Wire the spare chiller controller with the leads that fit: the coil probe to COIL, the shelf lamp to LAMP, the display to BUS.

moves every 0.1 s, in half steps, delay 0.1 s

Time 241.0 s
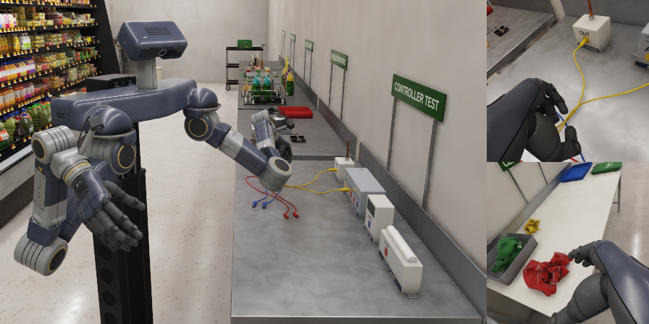C518 R450598459576563515511511401096t515488623i521606624m504606625r487607622l472604602e383636497 L546649701521596482450495413010t518471607i518435608m506456574r490460566l479461560e529629622

L483524389498550492500e455526440
L481524388497552493500e451526443
L481524388496552495500e446522444
L484524388494550494500e441518444
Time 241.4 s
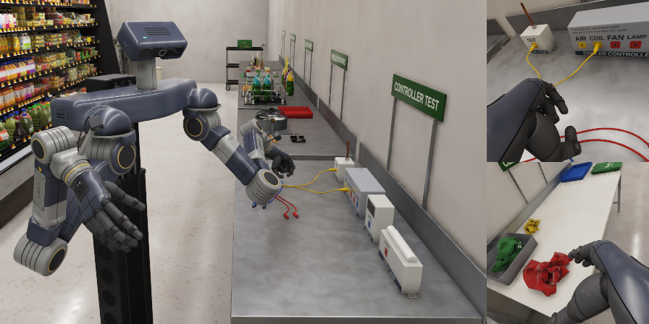C518 R450598459576563516511511401096t515488623i521606624m504606625r487607622l472604602e383636497 L542654676517595475421498439010t518471607i518435608m506456574r490460566l479461560e518636608

L486524392494548494500e439512442
L487530404495542497500e440506445
L492536424495532497500e444498450
L498538451497518498500
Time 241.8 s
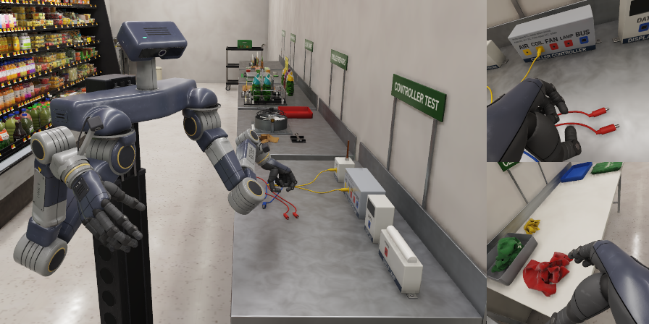C518 R450598459576563516511511401096t515488623i521606624m504606625r487607622l472604602e383636497 L540660653511594467405500468010t518471607i518435608m506456574r490460566l479461560e505638595

L499534476497508501500
L501520491
hold
hold
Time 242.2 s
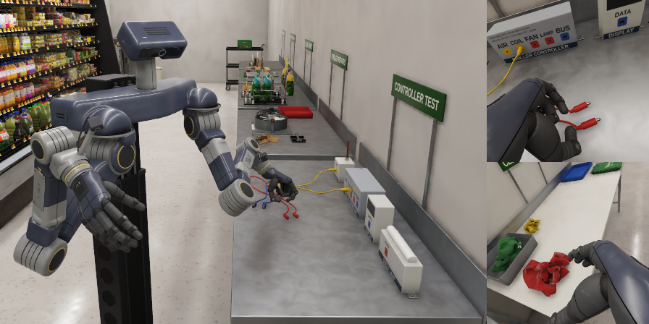C518 R450598459576563516511511401096t515488623i521606624m504606625r487607622l472604602e383636497 L540666647509593465403500474010t518471607i518435608m506456574r490460566l479461560e498638589

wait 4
L500500504
hold
hold
hold
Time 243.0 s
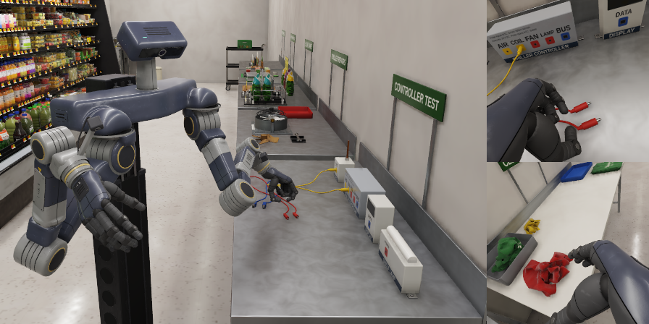C518 R450598459576563516511511401096t515488623i521606624m504606625r487607622l472604602e383636497 L540666648509593465403500474010t518471607i518435608m506456574r490460566l479461560e498638590

L504518493
L507538485
L506546483
L505544484
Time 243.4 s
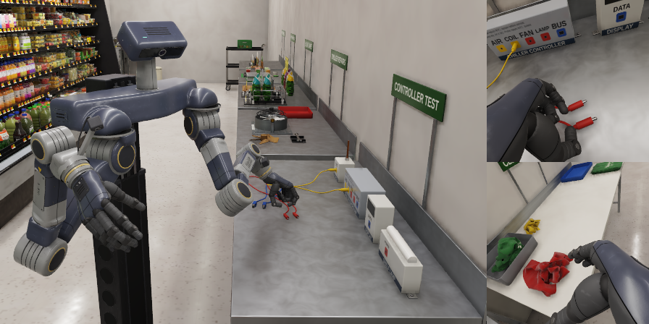C518 R450598459576563516511511401096t515488623i521606624m504606625r487607622l472604602e383636497 L541671645509593465403500474010t518471607i518435608m506456574r490460566l479461560e495637587

L503536488
L502526494
L499516497502500501500
Lt500495500i500503501
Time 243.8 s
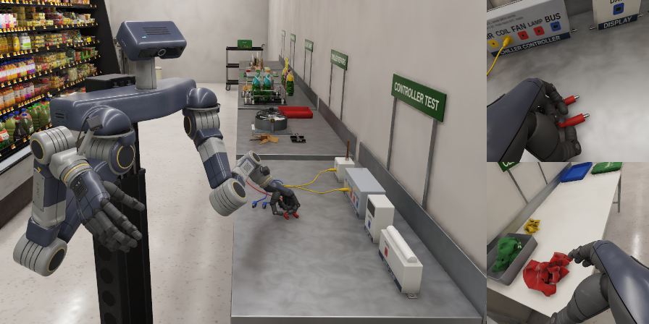C518 R450598459576563516511511401096t515488623i521606624m504606625r487607622l472604602e384636497 L541677643511593466404502474009t518471607i518437606m506456574r490460566l479461560e491635584

L503514499
R505498503
L500514500t500497500i500502502
Li500502503
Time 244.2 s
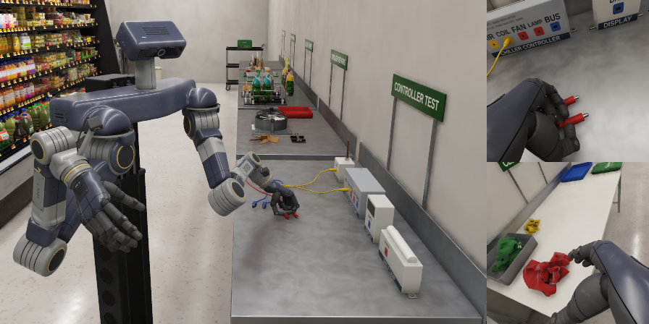C518 R450598459576563516512511401096t515488623i521606624m504606625r487607622l472604602e384636497 L542677643511594467404502473002t518466607i519442605m507456574r490460566l479461560e490635583

Lt500502499i499497502
Lt500495497i500504498m500500498r500499498l500500499
Lt501494497i501506497m500500497l500499498
Lt500493498m500500497r500500497l501500497
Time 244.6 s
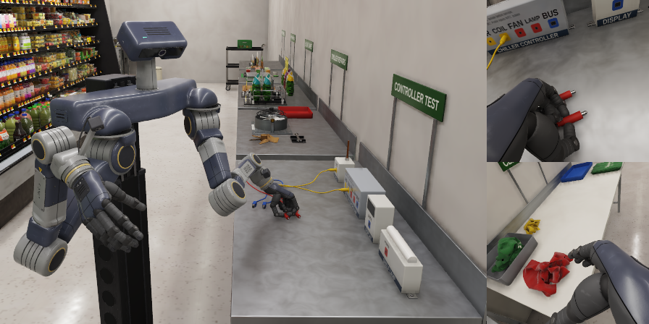C518 R450598459576563516511511401096t515488623i521606624m504606625r487607622l472604602e384636497 L542679642510594466403500474001t518466605i519443607m507456573r490460565l478461559e490635583

Li501506497m500500497r500500497l501500497
Lt500493497i501507497m500500497r500500497l500500498
Lt501492496i501508496m500500497r500500497l500499498
Lt501491496m500500497r500500497l500499498
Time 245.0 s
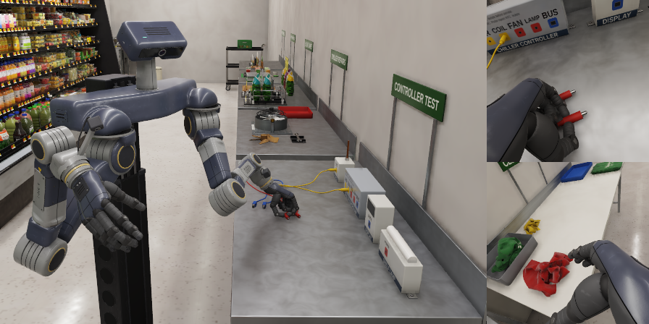C518 R450598459576563516511511401096t515488623i521606624m504606625r487607622l472604602e384636497 L542679642509594466403500474000t518465606i519443607m507456570r490460562l479461556e490635583

Lm500500497l501499498
Lm500500497r500500497l500499498
L499486502t501490495i502510495m500500497l500499498
L499460502t501489494i502511494m500500497r500499498e512494500
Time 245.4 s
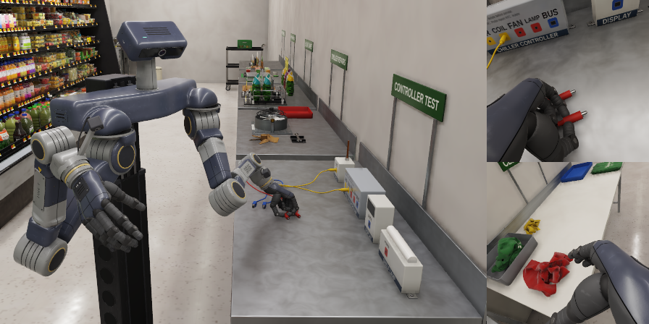C518 R450598459576563516511511401096t515488623i521606624m504606625r487607622l472604602e384636497 L542678642509594466403500474000t518464606i519443607m507456566r491460559l479459553e491635583

L504438505500494500500t501488494m500499498l500499498e519486500
L512426508498486503500i502511494r499499499e525480497
L523438512497474508500m500499499r499499499
L533470519496460514500t502487493i503513493
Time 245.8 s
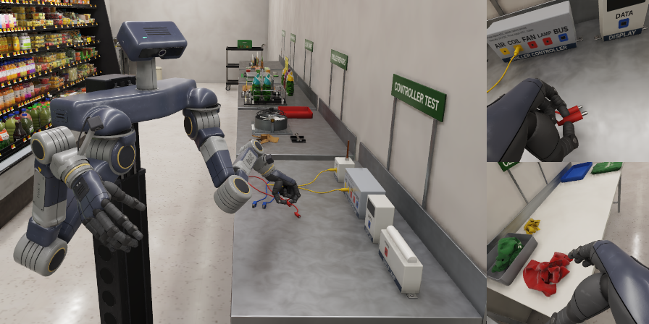C518 R450598459576563516511511401096t515488623i521606624m504606625r487607622l472604602e384636497 L544665643510594466406498466000t517464606i518443607m507455563r490459557l478458551e494632583

L540492523495452516500t502488494i503512493r500499499
L543500522493452515500t502487493r500499499
L543502522493452515500t502485492i503514491
L542504524491450513500t502484491i503515490
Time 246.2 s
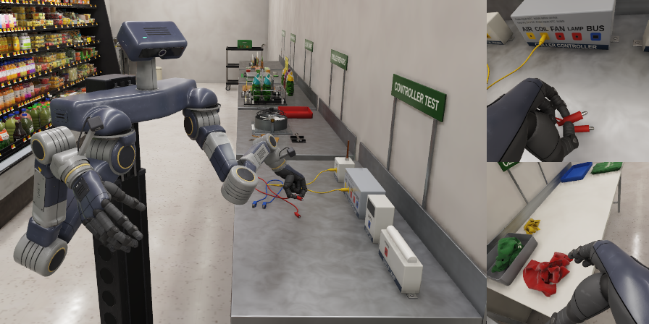C518 R450598459576563516511511401096t515488623i521606624m504606625r487607622l472604602e384636497 L553662648511593465424485436000t518464606i518443608m507455563r490458556l478458551e499623580

L542504524490450512500t502483491i503516490m500500501r500499500e533452497
L542502524490450512500t502483490l500500501
L542502524489450510500t502484491i503515490
L540502523487450509500t501488494i501512493m500500499l500500499
